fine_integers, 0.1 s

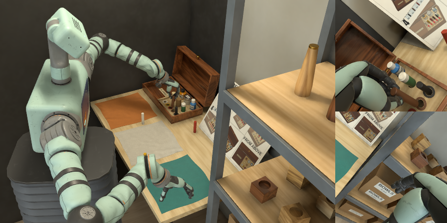R 400 -258 202, 0 0 -100, 99 17 0, 81, tips 13 -10 103, 18 89 104, 3 90 105. L 447 483 122, -1 0 -100, -97 -22 1, 4, tips 13 -29 104, 18 -49 106, 4 -42 103. Base. Camera 313 -1149 1218, 5 81 -59, 100 -6 0
39992,-25819,20223,-20207,-24040,-5,8060,1270,-1043,10328,1782,8905,10426,340,8967,10526,44689,48295,12235,24534,-19560,-93,380,1272,-2918,10382,1815,-4950,10554,360,-4167,10317,0,0,0

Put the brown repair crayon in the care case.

39989,-25843,20223,-20201,-24032,-23,8060,1258,-1031,10331,1785,8896,10429,337,8960,10529,44734,48224,11353,24563,-19563,-101,0,1576,-3936,10069,1673,-3962,10229,360,-4155,10313,0,2,3
